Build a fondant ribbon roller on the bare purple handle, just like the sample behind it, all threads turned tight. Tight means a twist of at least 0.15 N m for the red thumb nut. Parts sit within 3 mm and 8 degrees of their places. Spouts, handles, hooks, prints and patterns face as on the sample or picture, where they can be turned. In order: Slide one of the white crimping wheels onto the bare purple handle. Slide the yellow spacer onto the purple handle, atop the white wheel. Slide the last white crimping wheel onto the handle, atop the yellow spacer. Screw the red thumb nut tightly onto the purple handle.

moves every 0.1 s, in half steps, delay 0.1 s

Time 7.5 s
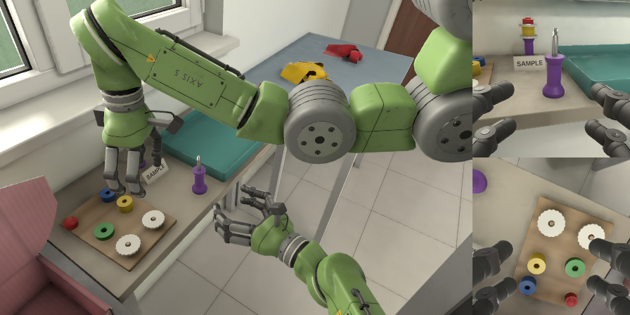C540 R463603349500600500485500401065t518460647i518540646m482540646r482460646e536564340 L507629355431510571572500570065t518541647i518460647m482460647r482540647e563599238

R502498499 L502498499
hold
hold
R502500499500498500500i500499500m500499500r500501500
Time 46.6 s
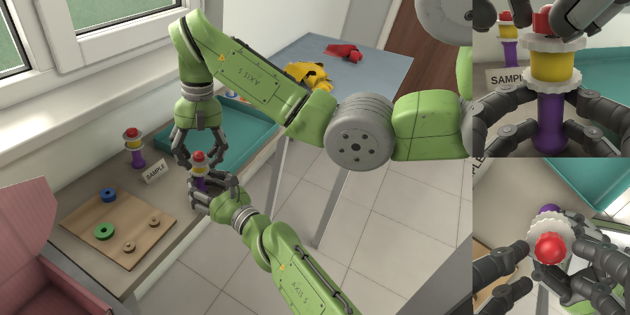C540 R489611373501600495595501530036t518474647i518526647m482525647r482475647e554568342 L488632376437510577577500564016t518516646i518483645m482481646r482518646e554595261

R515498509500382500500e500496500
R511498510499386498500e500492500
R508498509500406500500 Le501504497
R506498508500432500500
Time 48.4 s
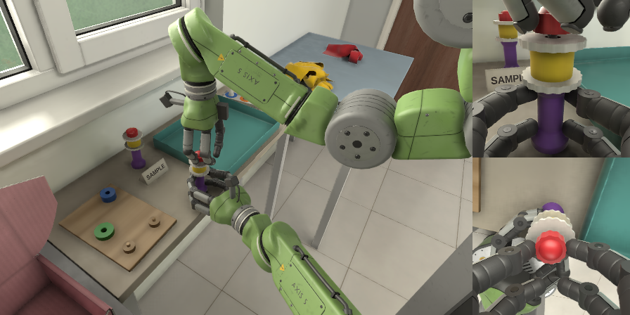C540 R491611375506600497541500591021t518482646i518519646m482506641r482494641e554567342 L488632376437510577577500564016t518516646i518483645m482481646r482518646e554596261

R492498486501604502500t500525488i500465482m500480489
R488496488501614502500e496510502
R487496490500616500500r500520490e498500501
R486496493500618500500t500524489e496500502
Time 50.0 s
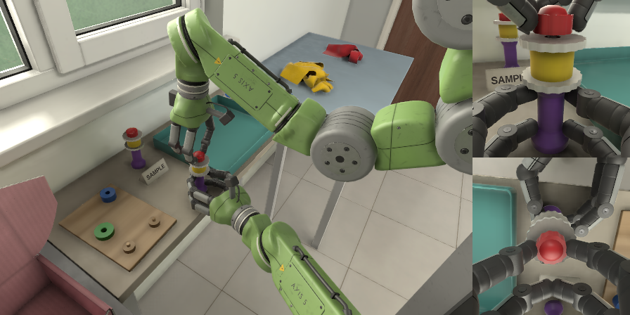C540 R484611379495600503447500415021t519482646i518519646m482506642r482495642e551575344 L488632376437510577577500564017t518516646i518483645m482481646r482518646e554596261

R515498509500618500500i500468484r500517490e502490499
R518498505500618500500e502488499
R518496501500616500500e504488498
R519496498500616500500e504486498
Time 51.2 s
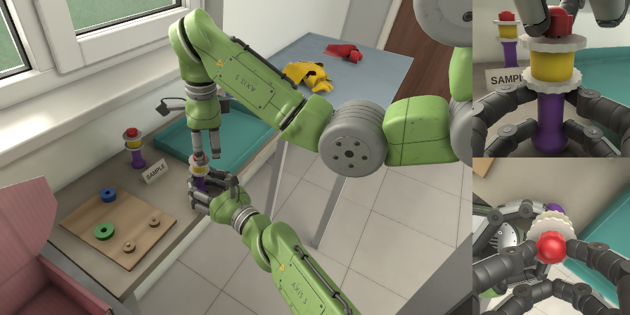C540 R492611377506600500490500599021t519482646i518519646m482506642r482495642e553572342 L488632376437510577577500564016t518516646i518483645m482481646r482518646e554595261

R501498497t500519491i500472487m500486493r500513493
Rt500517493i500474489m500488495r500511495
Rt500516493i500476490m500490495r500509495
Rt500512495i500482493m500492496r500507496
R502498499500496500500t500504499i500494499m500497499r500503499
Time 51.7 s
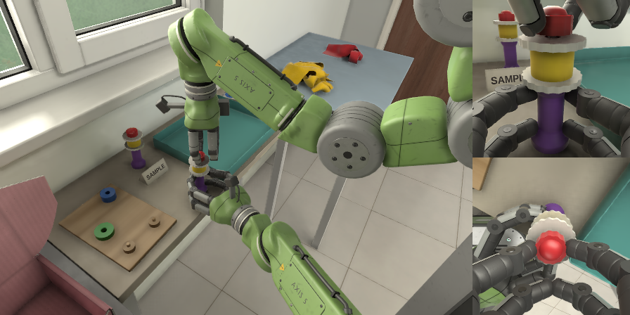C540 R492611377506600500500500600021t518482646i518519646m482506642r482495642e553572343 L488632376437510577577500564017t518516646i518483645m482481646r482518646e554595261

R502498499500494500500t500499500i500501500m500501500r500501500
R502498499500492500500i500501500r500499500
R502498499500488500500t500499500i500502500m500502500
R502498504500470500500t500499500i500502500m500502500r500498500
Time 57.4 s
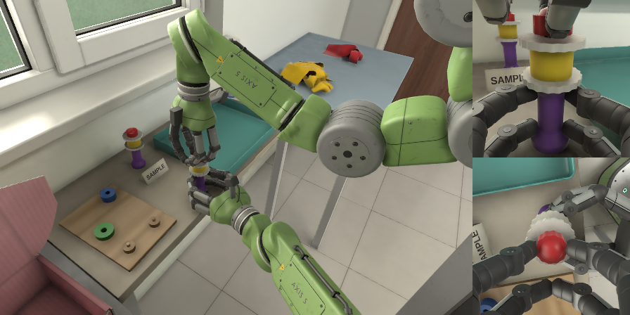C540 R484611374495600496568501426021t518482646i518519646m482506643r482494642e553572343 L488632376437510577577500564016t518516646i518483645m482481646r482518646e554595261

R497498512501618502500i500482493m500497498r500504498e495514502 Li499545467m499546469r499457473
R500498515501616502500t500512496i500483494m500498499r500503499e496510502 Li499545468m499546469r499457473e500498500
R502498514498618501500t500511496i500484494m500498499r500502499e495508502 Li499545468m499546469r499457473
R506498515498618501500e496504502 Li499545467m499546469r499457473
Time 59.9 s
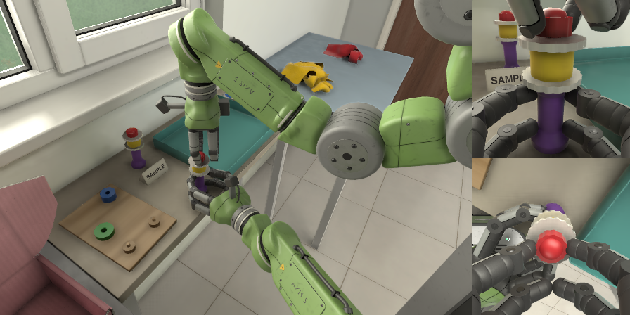C540 R492611377506600500498500600024t519481647i518520647m482508643r482493643e553573343 L488632376437510577577500564016t518516646i518483645m482481646r482518646e554595261

R501498502500488500500t500498500i500502500m500502501r500497500 Li499545467m499546469r499457473
R502498504500472500500t500498500i500502500m500503501r500497500 Li499545467m499546469r499457473
R501498506500450500500t500495500i500505500m500509501r500492501 Li499545467m499546469r499457473
R497498508500420500500t500494499i500505500m500513502r500488502 Li499545467m499546469r499457473
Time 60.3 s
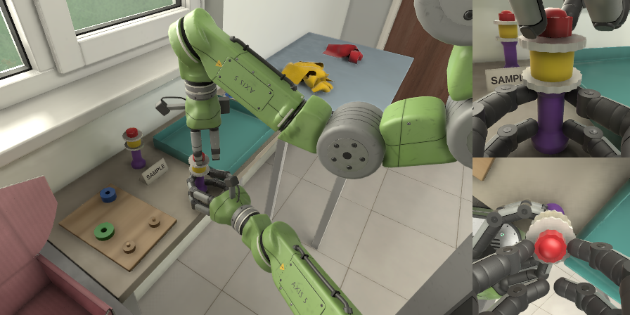C540 R492611378506600501483500598028t519478647i518522647m482510643r482490643e553573343 L488632376437510577577500564016t518516646i518483645m482481646r482518646e554595261

R494500511500396500500t500496499i500503499m500512502r500488502e504484498 Li499545467m499546469r499457473
R491498510502386499500m500509502r500491502e504480498 Li499545467m499546469r499457473e500504500
R491498508502386499500t500501500r500494502e504482498 Li499545467m499546469r499457473
R487498506500386500500m500503501e502492499 Li499545467m499546469r499457473
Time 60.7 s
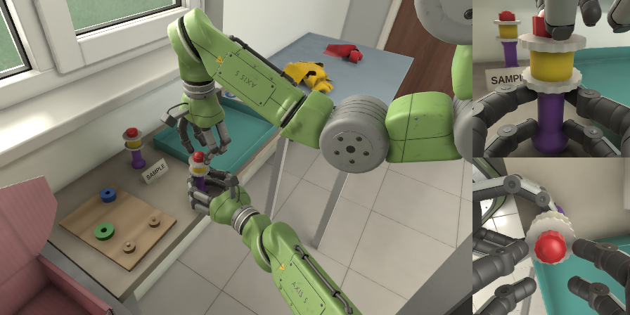C540 R490611380504600505420500559036t519474646i518526646m482523646r482477646e553570342 L488632376437510577577500564016t518516646i518483645m482481646r482518646e554595262

R485498505500384500500i500500501e500498500 Li499545467m499546469r499457473
R485500500500384500500r500499500e500504500 Li499545467m499546469r499457473
R485498496500386500500e500502500 Li499545467m499546469r499457473
R485498491500386500500e500504500 Li499545467m499546469r499457473
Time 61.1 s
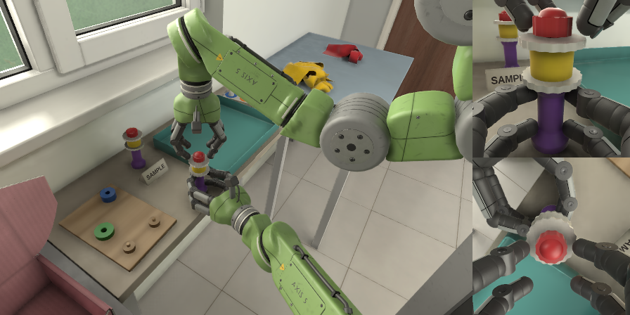C540 R486611381499600506402500478036t519475647i518526647m482525646r482475647e553569342 L488632376437510577577500564016t518516646i518483645m482481646r482518646e554595261

R488498488500384500500e500502500 Li499545467m499546469r499457473
R492498486500384500500e502502499 Li499545467m499546469r499457473
R493498484500384500500e502502499 Li499545467m499546469r499457473
R495498483500384500500e502500499 Li499545467m499546469r499457473
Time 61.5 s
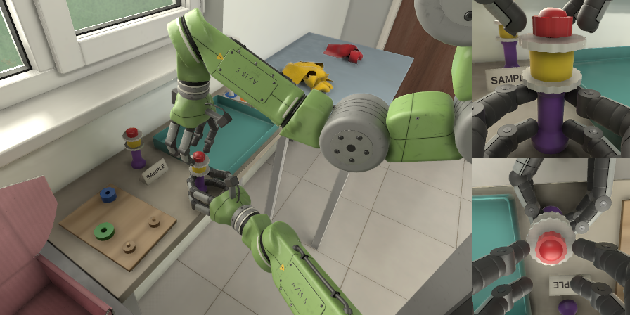C540 R484611379495600503452500412036t519475647i518526647m482525646r482475647e553569342 L488632376437510577577500564016t518516646i518483645m482481646r482518646e554595261

R499498483501386502500e502498499 Li499545467m499546469r499457473
R504498483500384500500e504500498 Li499545467m499546469r499457473
R507498482500384500500e502502499 Li499545467m499546469r499457473
R510498483500384500500e504498498 Li499545467m499546469r499457473
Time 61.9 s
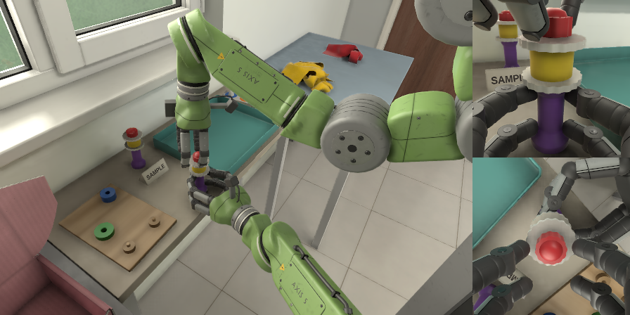C540 R483611375494600498535500406036t519475647i518526647m482525646r482475647e553569342 L488632376437510577577500564016t518516646i518483645m482481646r482518646e554595261

R511498486500384500500e504496498 Li499545467m499546469r499457473
R515498489500384500500e502496499 Li499545467m499546469r499457473
R516500491500384500500e504500498 Li499545467m499546469r499457473
R517500495500384500500e504500498 Li499545467m499546469r499457473
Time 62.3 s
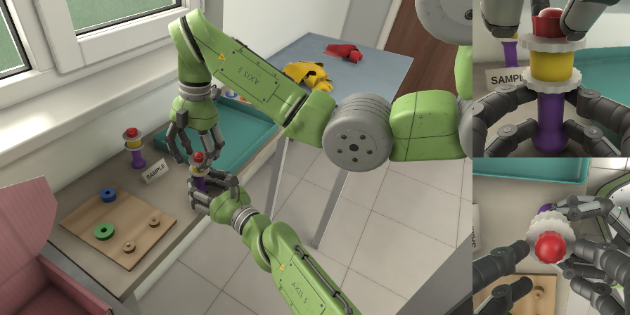C540 R486611372498600494597501475036t519475647i518526647m482525646r482475647e554568342 L488632376437510577577500564016t518516646i518483645m482481646r482518646e554595261

R519498498502384499500e504496498 Li499545467m499546469r499457473
R519498503502384499500e502496499 Li499545467m499546469r499457473
R516498506500384500500e500498500 Li499545467m499546469r499457473
R515498509500384500500e500496500 Li499545467m499546469r499457473
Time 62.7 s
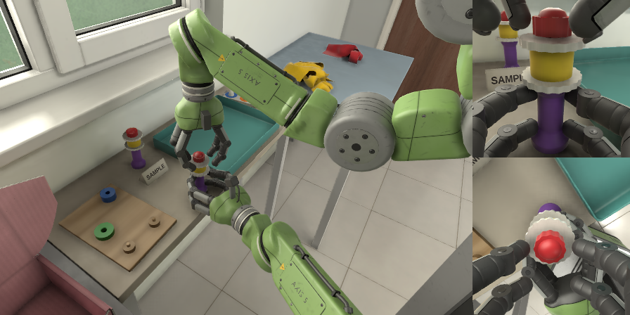C540 R490611373503600495582500557036t519475647i518526647m482525646r482475647e554568342 L488632376437510577577500564016t518516646i518483645m482481646r482518646e554595262

R511498510500388500500e502494499 Li499545467m499546469r499457473
R508500509500408500500e502490499 Li499545467m499546469r499457473e501506497
R505500507500432500500e502490499 Li499545467m499546469r499457473
R503498503500464500500 Li499545467m499546469r499457473
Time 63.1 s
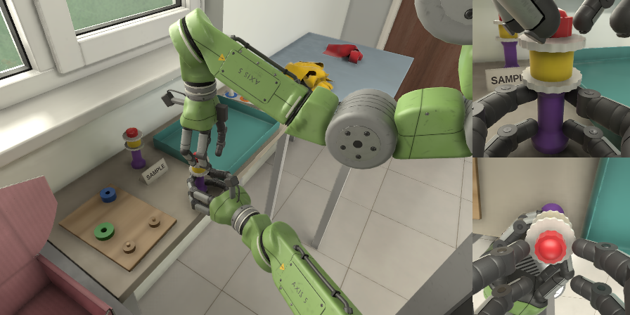C540 R492612375505600498533500594036t519475647i518526647m482525646r482475647e555567342 L488632376437510577577500564016t518516646i518483645m482481646r482518646e554595261

R502496499500488500500 Li499545467m499546469r499457473
Li499545467m499546469r499457473
Li499545467m499546469r499457473
Rt500503500i500496500m500498500r500503500 Li499545467m499546469r499457473
Rt500505500i500494500m500495500r500505500 Li499545467m499546469r499457473
R502498499500502500500t500505500i500494500 Li499545467m499546469r499457473
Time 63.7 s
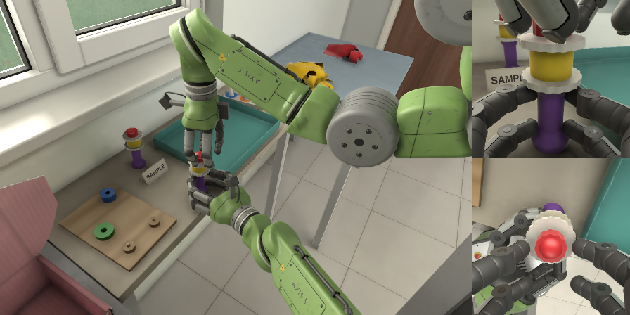C540 R492611376506600498523501597032t519476647i518524647m482524646r482476647e555566342 L488632376437510577577500564016t518516646i518483645m482481646r482518646e554595261

R502498499500504500500t500505500i500494500m500495500r500505500 Li499545467m499546469r499457473
Rt500502500i500495499m500495500r500505500 Li499545467m499546469r499457473
R501500497500504500500i500497499m500499500r500501500 Li499545467m499546469r499457473
R500500496500508500500t500511496i500484494m500487495r500513495 Li499545467m499546469r499457473
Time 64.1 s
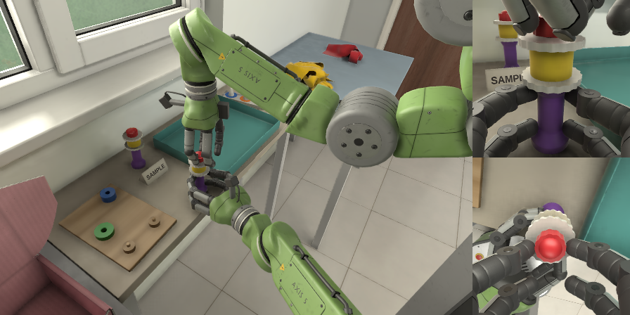C540 R492611376506600498524501597025t519479647i518520647m482519646r482481647e555566342 L488632376437510577577500564016t518516646i518483645m482481646r482518646e554595261

R499498494500526500500t500520491i500472487m500476488r500525488 Li499545467m499546469r499457473
R499498492503550501500t500526488i500464481m500469483r500531483 Li499545467m499546469r499457473
R495498489503580501500t500524488m500479488r500521488 Li499545467m499546469r499457473
R492498486500602500500t500526488i500464481m500481490r500519490 Li499545467m499546469r499457473
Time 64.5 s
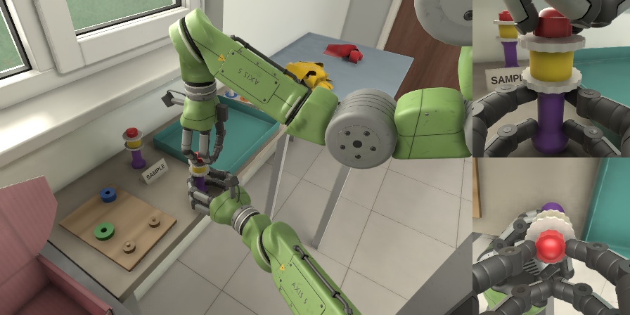C540 R491612375505600497543500590021t518481646i518518646m482505641r482495641e555567342 L488632376437510577577500564016t518516646i518483645m482481646r482518646e554595261

R488498488498612501500e495512502 Li499545467m499546469r499457473
R485498491501616502500t500525488e498504501 Li499545467m499546469r499457473
R484498494500618500500e498504501 Li499545467m499546469r499457473
R485496496500616500500t500523490i500466483m500483491r500517491e496504502 Li499545467m499546469r499457473
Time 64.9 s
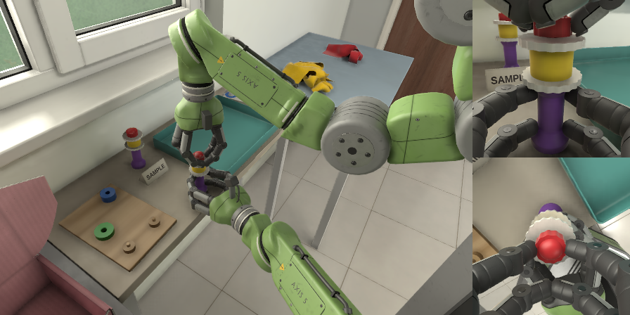C540 R489612373501600494595500532020t518482646i518518646m482505641r482495641e554570342 L488632376437510577577500564016t518516646i518483645m482481646r482518646e554595261

R485496500500616500500i500467483m500484491r500516491e496504502 Li499545467m499546469r499457473
R485498505501616502500t500522491i500468484m500484492e496506502 Li499545467m499546469r499457473
R488498507501616502500t500521491i500469485m500485493r500515492e495514502 Li499545467m499546469r499457473e500500500
R491498510500616500500t501520491m500486493r500514492e491522504 Li499545467m499546469r499457473
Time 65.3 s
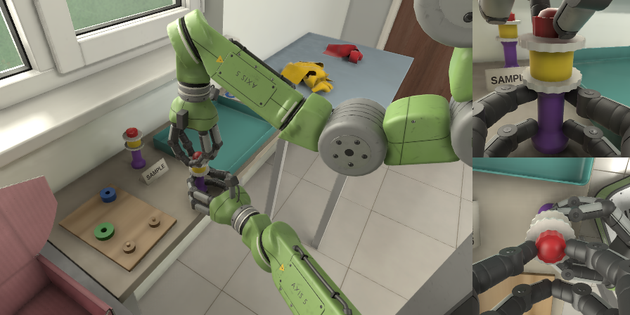C540 R485612373496600495586501450021t518482646i518518647m482505641r482495642e553571342 L488632376437510577577500564016t518516646i518483645m482481646r482518646e554596261

R493498514500616500500t501519492i500471487m500487494r500512494e493516503 Li499545467m499546469r499457473e502502499
R496498515500618500500t501518493i500472488m500489495r500511495e493512503 Li499545467m499546469r499457473e500500500
R500498515500618500500t500518493i500473488r500510495e495506502 Li499545467m499546469r499457473
R504498514500616500500t500517493i500474488m500490495e496506502 Li499545467m499546469r499457473
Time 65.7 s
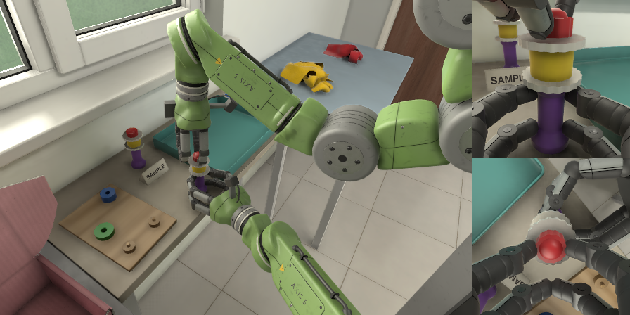C540 R483612376494600500518501402021t519482646i518519647m482506642r482495642e552575343 L488632376437510577577500564016t518516646i518483645m482481646r482518646e554596261

R506498515500616500500t500516494i500475490m500492496r500508496e496506502 Li499545467m499546469r499457473e500500500
R510498513500616500500t500515494i500477490m500493496r500507496e498498501 Li499545467m499546469r499457473
R514498511500616500500m500493497r500507497e502492499 Li499545467m499546469r499457473
R517498508500616500500t500514495i500478491m500494497r500506497e504494498 Li499545467m499546469r499457473
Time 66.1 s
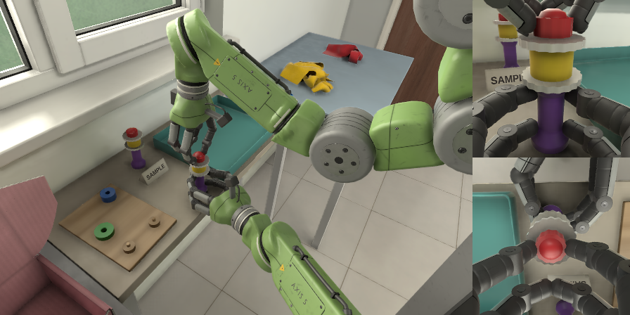C540 R484612380496600504437501422021t518482646i518519647m482506642r482494642e551576344 L488632376437510577577500564016t518516646i518483645m482481646r482518646e554596261

R518498505500616500500r500507497e504490498 Li499545467m499545469r499457473
R518498501500616500500e505488498 Li499545467m499546469r499457473
R519498498500616500500e507484497 Li499545467m499546469r499457473
R517498495500616500500r500506497e507480497 Li499545467m499545469r499457473e500506500
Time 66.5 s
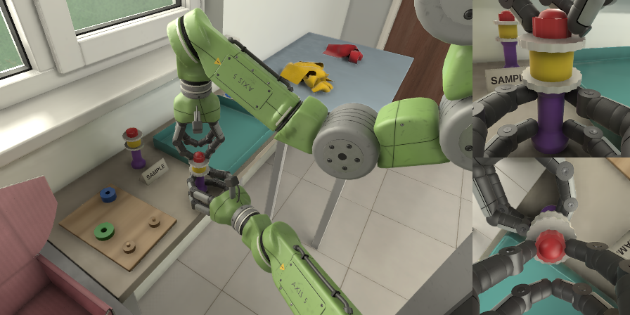C540 R487612381500600506400500497021t518481647i518519647m482506642r482494642e552574343 L488632376437510577577500564016t518516646i518483645m482481646r482518646e554595261

R516498491500616500500t500514495i500479492m500495498r500505498e507484497 Li499545467m499545469r499457473
R514498487500616500500i500480492m500496498e505492498 Li499545467m499545469r499457473
R513498485500614500500t500513495r500504498e504500498 Li499545467m499545469r499457473
R511498484500612500500i500481493m500497499e500506500 Li499545467m499545469r499457473
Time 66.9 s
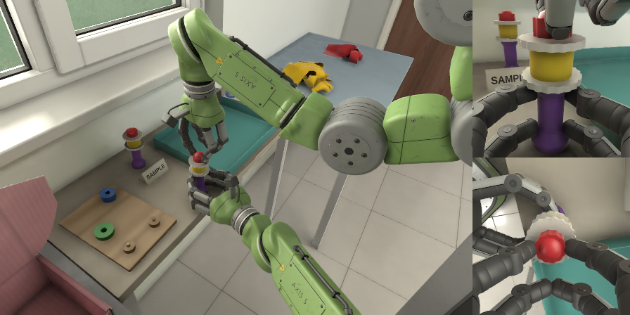C540 R491612380505600504432500574021t518481647i518518647m482506642r482494642e553570343 L488632376437510577577500564016t518516646i518483645m482481646r482518646e554595261

R506498484500592500500t500512495i499482493r500503498 Li499545468m499545470r499457474
R502498488500566500500 Li499545468m499545470r499457474
R501498493500536500500 Li499545468m499545470r499457474
Rt500514495i499480492m500495498r500505498 Li499545467m499545470r499457473
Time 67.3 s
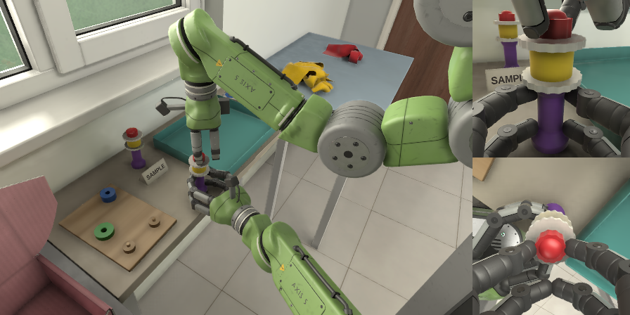C540 R492612377506600500493500600022t518481647i518518647m482506642r482494642e553572343 L488632376437510577577500564016t518516646i518483645m482481646r482518646e554595261

Rt500516494i499478491m500493497r500507497 Li499545467m499545470r499457473
Ri499477490m500492496r500508496 Li499545468m499545470r499457474
Rt500512496i499483494m500495498r500506498 Li499545468m499545470r499457474
R502498499500496500500t500504499i500494498m500498499r500502499 Li499545468m499545470r498457474
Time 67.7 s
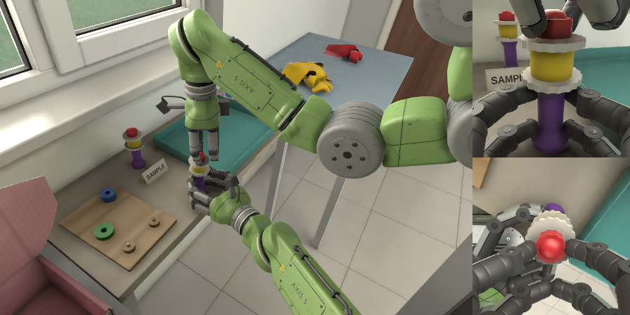C540 R492612377506600500499501600021t518481647i518518647m482506642r482494642e553572343 L488632376437510577577500564016t518516646i518483645m482481646r482518646e554595261

R502498499500494500500t500499500i500501500m500501500r500499500 Li499545467m499545470r498457473
R502498499501492502500t500499500i500501500m500502500r500498500 Li499545467m499545470r498457473
R502498499501488502500t500498500i500502500m500502500r500498500 Li499545467m499545470r498457473
R502500504500472500500t500498500i500502500m500503500r500497500 Li499545467m499545470r498457473
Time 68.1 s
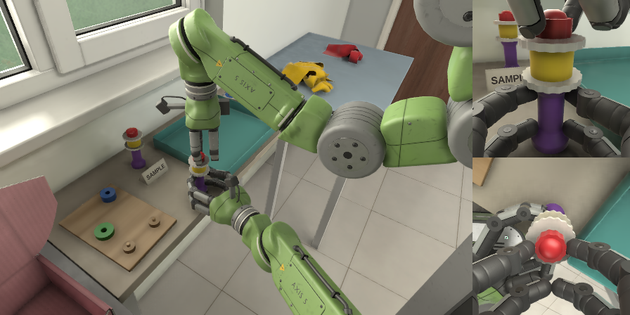C540 R492611377506600500492500600026t518479647i518521647m482508642r482492642e553572343 L488632376437510577577500564016t518516646i518483645m482482646r482518646e554595261

R501500506502450499500t500495499i500505499m500508501r500492501 Li499545467m499545470r498457473
R498498510502420499500t500495500i500505500m500513503r500487503 Li499545467m499545470r498457473
R494498511500396500500t500497500i500504500m500513503r500487503 Li499545467m499545470r498457473
R490498511500386500500m500510503r500490503e502482499 Li499545467m499545470r498457473
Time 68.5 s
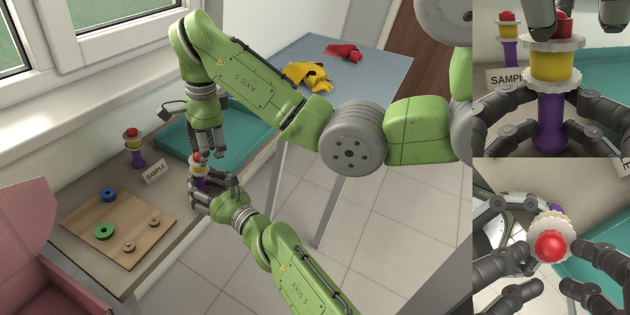C540 R491612379505600504441500581036t518474647i518525647m482519645r482481645e553571343 L488632376437510577577500564016t518516646i518483645m482482646r482518646e554595261

R487498510500386500500m500506502e502482499 Li499545467m499545470r498457473
R487498506500386500500r500497501e500494500 Li499545467m499545470r498457473
R486498502500384500500m500502500 Li499545467m499545470r498457473
R484498498500384500500 Li499545467m499545470r498457473
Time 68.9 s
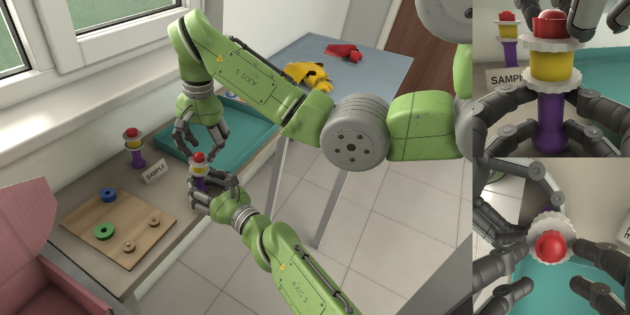C540 R488612381501600506400500508036t518474647i518526647m482525647r482475646e553568343 L488632376437510577577500564016t518516646i518483645m482482646r482518646e554595262

R484498494500384500500m500501500r500499500e500500500 Li499545467m499545470r498457473
R485498491500384500500e500508500 Li499545467m499545470r498457473
R487498490501384502500e500508500 Li499545467m499545470r498457473
R492498486500384500500e502500499 Li499545467m499545470r498457473
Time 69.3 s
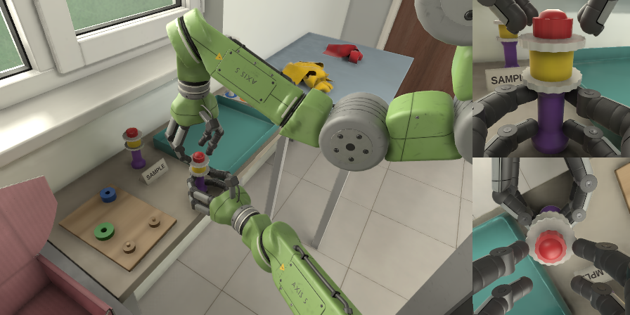C540 R484612380497600505422500438036t518474647i518526647m482525647r482475647e553569343 L488632376437510577577500564016t518516646i518483645m482482646r482518646e554595261

R495498483502384499500e502500499 Li499545467m499545470r498457473
R496498482500384500500e502502499 Li499545467m499545470r498457473
R499500483500386500500e502500499 Li499545467m499545470r498457473
R503498481500384500500e502498499 Li499545467m499545470r498457473
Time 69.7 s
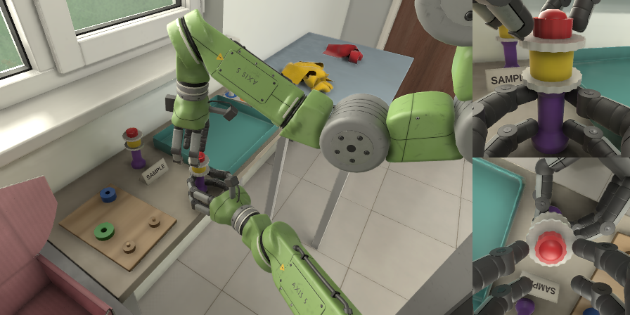C540 R483612377494600500506501400036t518474647i518526647m482526647r482474647e553569342 L488632376437510577577500564016t518516646i518483645m482482646r482518646e554595261

R507498482500384500500e504502498 Li499545467m499545470r498457473
R511498484500384500500e504500498 Li499545467m499545470r498457473
R511498486500384500500e504496498 Li499545467m499545470r498457473
R515498489500384500500e502498499 Li499545467m499545470r498457473
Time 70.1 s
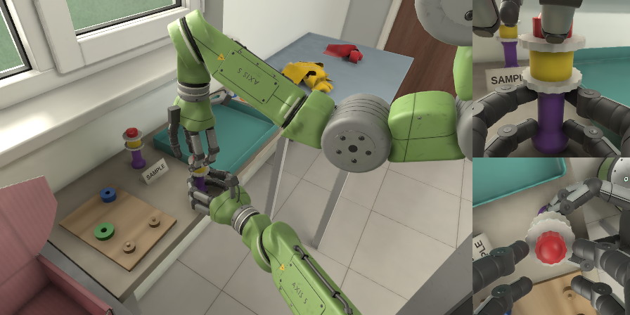C540 R485611373496600496579501439036t518474647i518526647m482526647r482474647e554568342 L488632376437510577577500564016t518516646i518483645m482482646r482518646e554595261

R518500492500384500500e504500498 Li499545467m499545470r498457473
R518500496500384500500e502500499 Li499545467m499545470r498457473
R517498499500382500500e502496499 Li499545467m499545470r498457473
R516498502500384500500e502496499 Li499545467m499545470r498457473
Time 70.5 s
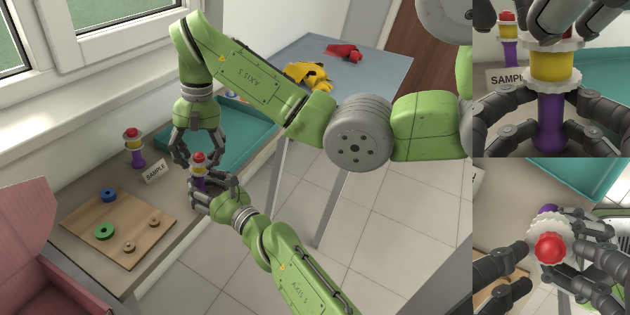C540 R488612372500600494600501510036t518474647i518526647m482526647r482474647e554568342 L488632376437510577577500564016t518516646i518483645m482482646r482518646e554595261

R518498505500384500500e502498499 Li499545467m499545470r498457473
R515498509502382499500e502494499 Li499545467m499545470r498457473
R511498510502388499500e502490499 Li499545467m499545470r498457473e501506497
R508498509500408500500e502488499 Li499545467m499545470r498457473
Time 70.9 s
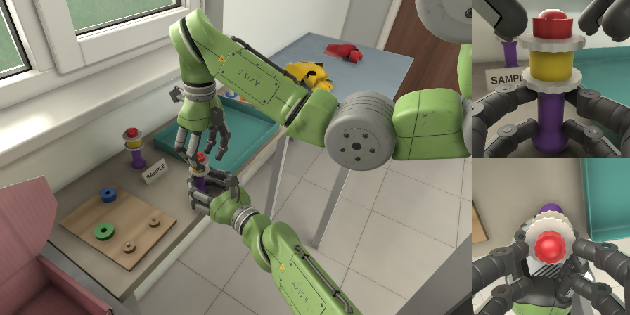C540 R491612375505600497549500587036t518474647i518526647m482526647r482474647e555567342 L488632376437510577577500564016t518516646i518483645m482482646r482518646e554595261

R506498508500432500500e502490499 Li499545468m499545470r498457473
R502498504500462500500 Li499545468m499545470r498457473
Li499545468m499545470r498457473
Li499545467m499545470r498457473
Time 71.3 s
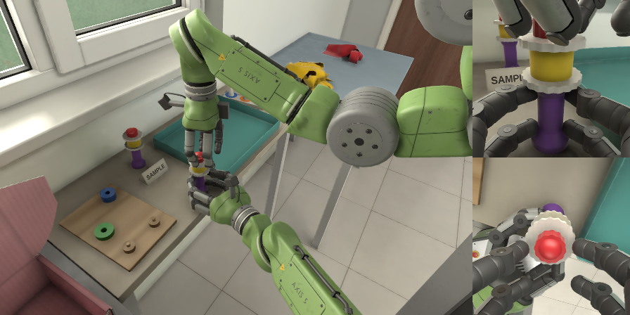C540 R492612376506600499519500598036t518474647i518526647m482526647r482474647e555565342 L488632376437510577577500564016t518516646i518483645m482482646r482518646e554595261

Li499545467m499545470r498457473
Rt500504500i500497500m500497500r500503500 Li499545467m499545470r498457473
R502498499500502500500t500509500i500491500m500492500r500508500 Li499545468m499545470r498457473
R502498499500504500500t500512500i500488500m500488500r500512500 Li499545468m499545470r498457473
Rt500509497i500487496m500487496r500512496 Li499545467m499545470r498457473
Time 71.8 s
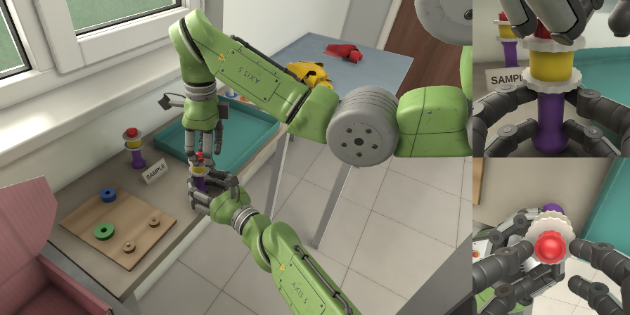C540 R492612376506600498520500598026t518479647i518521647m482521647r482479647e555565342 L488632376437510577577500564016t518516646i518483645m482482646r482518646e554595261

R501498497500504500500t500519490i500472486m500474487r500526487 Li499545467m499545470r498457473
Rt500531482i500458472m500463475r500537475 Li499545467m499545470r498457473
R501498497501504502500t501533480i500456470m500468477r500533477 Li499545468m499545470r498457473
Rt501535480i500454469m500470479r500530479 Li499545468m499545470r498457473
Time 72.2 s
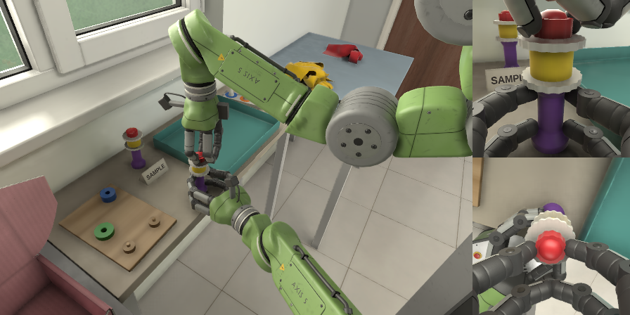C540 R492612376506600498522501597020t518482646i518518646m482505640r482495640e555565342 L488632376437510577577500564016t518516646i518483645m482482646r482518646e554595261

R501496497500506500500i500455470m500470480r500530480 Li499545467m499545470r498457473
R500496496500524500500 Li499545467m499545470r498457473
R499496492500548500500 Li499545467m499545470r498457473
R495496489500576500500 Li499545467m499545470r498457473
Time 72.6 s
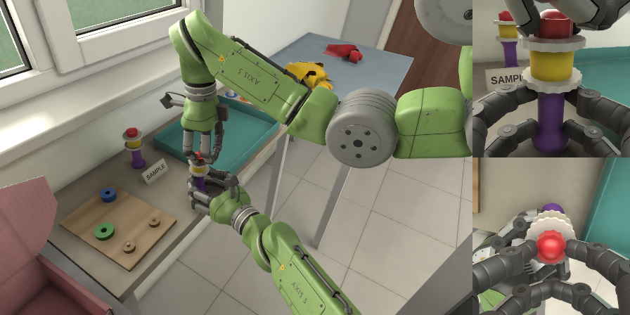C540 R492612375506600497535500594020t519482646i518518646m482505641r482495641e555566342 L488632376437510577577500564016t518516646i518483645m482482646r482518646e554595261

R493496488501596502500 Li499545467m499545470r498457473
R491496489501606502500e496518502 Li499545467m498545470r498457473
R489496490500608500500e498508501 Li499545467m498545470r498457473
R486496493500610500500e496502502 Li499545468m498545470r498457473
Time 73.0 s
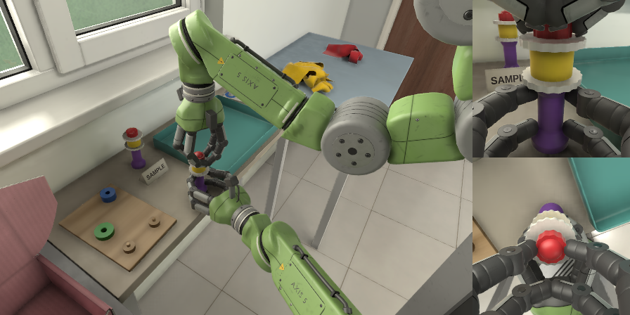C540 R489612373502600494587501549020t519482646i518518646m482505641r482495641e554570342 L488632376437510577577500564016t518516646i518483645m482482646r482518646e554595261

R485496496500610500500e498502501 Li499545467m498545470r498457473
R487496499500610500500e498502501 Li499545467m498545470r498457473
R488496503502610499500e498504501 Li499545467m498545470r498457473
R487496506502610499500e495510502 Li499545467m498545470r498457473
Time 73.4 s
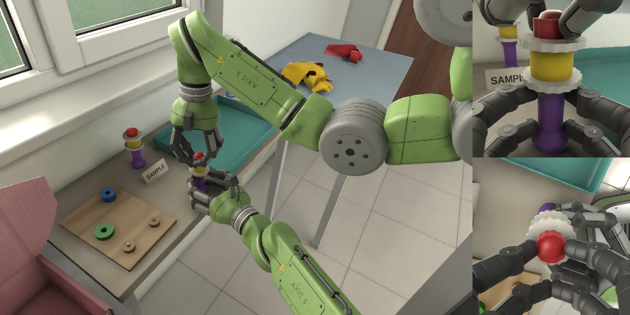C540 R486612373498600494595500470020t519483646i518518646m482505641r482495641e553571342 L488632376437510577577500564016t518516646i518483645m482482646r482518646e554595261

R488496507501608502500t499533481i501454469m500470479r500530479e495514502 Li499545468m498545470r498457473e500502500
R491496510501610502500 Li499545468m498545470r498457473
R495496513500610500500 Li499545468m498545470r498457473
R497496512500610500500e493508503 Li499545468m498545470r498457473
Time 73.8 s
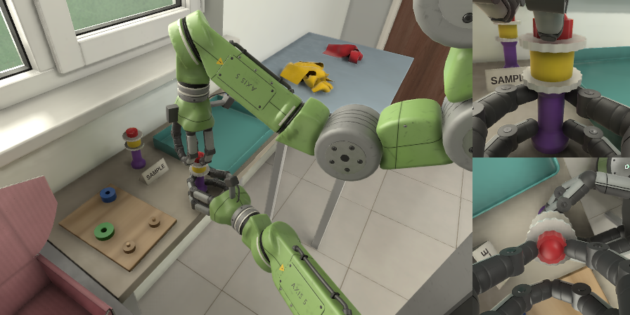C540 R483612375494600498535501406020t518483646i518518646m482505641r482495641e552575343 L488632376437510577577500564016t518516646i518483645m482482646r482518646e554596261

R499496513500608500500e496498502 Li499545468m498545470r498457473
R504496514500608500500e496500502 Li499545468m498545470r498457473
R506496513500610500500e495502502 Li499545467m498545470r498457473
R509494511500610500500e496498502 Li499545467m498545470r498457473
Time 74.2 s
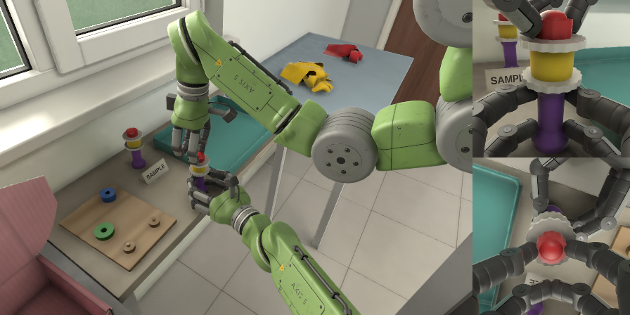C540 R483612379494600503457501410020t517483646i518518646m482505641r482495641e551576343 L488632376437510577577500563016t518516646i518483645m482481646r482518646e554596261

R511494510500608500500e498494501 Li499545467m498545470r498457473
R515498509500610500500e500492500 Li499545468m498545470r498457473
R517498504498606501500e502490499 Li499544469m498545470r498457473
R519504498497588499500t502518489i500467477m500469478r500531479e505490498 Li499543471m498545470r498456472
